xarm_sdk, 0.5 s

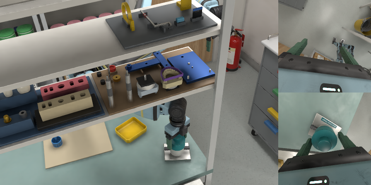R 651 -187 84, -1 0 -100, 4 100 0, 87. L 377 467 165, 0 0 -100, 0 -100 0, 110. Base. Camera 1254 -899 1161, -58 50 -64, 69 72 -7
right.set_servo_cartesian([651.4, -187.4, 84.2, 179.9, -0.4, 178.0])
right.set_gripper_position(670)
left.set_servo_cartesian([376.7, 466.6, 164.5, 180.0, 0.0, 0.0])
left.set_gripper_position(850)
base.move(0.0, 0.0, 0.0)

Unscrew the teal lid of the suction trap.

right.set_servo_cartesian([651.4, -187.5, 84.9, 180.1, -0.5, 118.9])
left.set_servo_cartesian([376.7, 466.4, 164.5, 180.0, 0.0, 0.0])
